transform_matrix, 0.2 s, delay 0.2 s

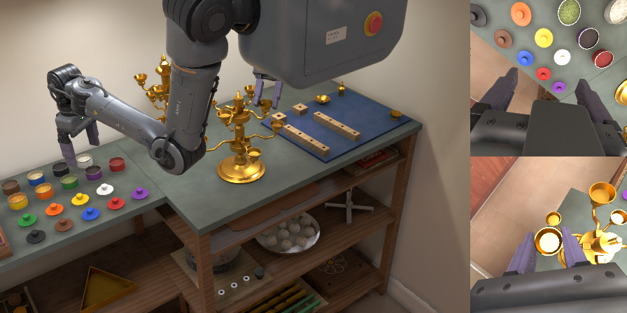R 254 -62 250, -41 54 -73, 78 62 2, 41. L 460 400 170, 0 0 -100, 57 -82 0, 94. Base. Camera -722 682 898, 70 -45 -56, -56 -82 -3
right matrix: -0.468 0.782 -0.412 0.254 0.563 0.622 0.544 -0.062 0.682 0.023 -0.731 0.250; gripper: 0.041
left matrix: 0.821 0.570 0.001 0.460 0.570 -0.821 -0.004 0.400 -0.001 0.004 -1.000 0.170; gripper: 0.094
base: 0.000 0.000 0.000

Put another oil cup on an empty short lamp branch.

right matrix: -0.467 0.782 -0.411 0.254 0.562 0.622 0.545 -0.062 0.682 0.023 -0.731 0.243; gripper: 0.031
